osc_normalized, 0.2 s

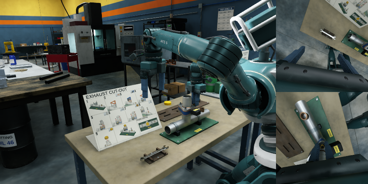R 344 -60 154, 0 1 -100, -89 45 0, 18. L 352 370 335, 0 0 -100, 0 -100 0, 110. Base. Camera -59 1002 554, 59 -76 -28, -80 -60 -4

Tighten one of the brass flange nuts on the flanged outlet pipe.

[0.005, -0.005, -0.002, 0.004, 0.004, 0.571, 0.67, 0.000, 0.000, 0.000, 0.000, 0.000, 0.000, -1.00, 0.000, 0.000, 0.000]
